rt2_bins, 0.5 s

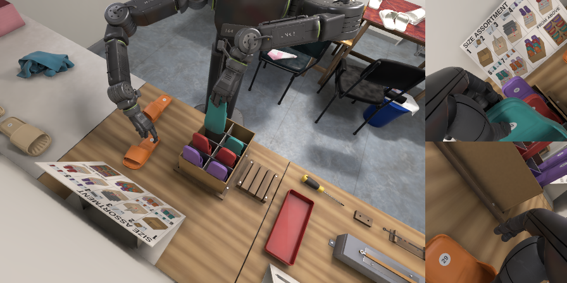R 515 -381 887, 16 -9 -98, 49 87 0, 81, tips 13 -8 104, 20 87 105, 5 86 105, -8 34 55, -18 32 50. L 515 -111 1134, 0 -1 -100, -87 50 -1, 7, tips 12 -30 104, 21 -50 105, 5 -50 105, -9 -36 47, -19 -35 43. Base. Camera 1003 -183 1690, -51 9 -86, -1 99 11

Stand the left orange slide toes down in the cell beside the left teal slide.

0 128 128 81 128 130 128 0 128 128 128 128 128 128 128 128 128 128 128 128 128 128 128 134 124 71 126 131 132 255 128 128 128 128 128 128 128 128 128 128 128 128 128 128 128 128 128 128
